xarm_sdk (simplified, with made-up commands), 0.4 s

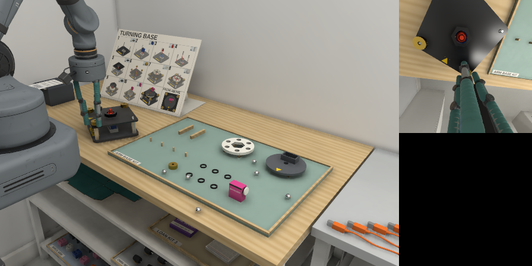R 393 248 877, 0 0 -100, 81 -58 0, 33. Camera -171 -648 1319, 69 58 -43, 64 -77 1
arm.set_servo_cartesian([393.3, 248.2, 877.0, 179.9, -0.3, 54.4])
arm.set_gripper_position(218)

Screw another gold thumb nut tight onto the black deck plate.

arm.set_servo_cartesian([394.0, 248.1, 877.0, 179.8, -0.3, 105.9])
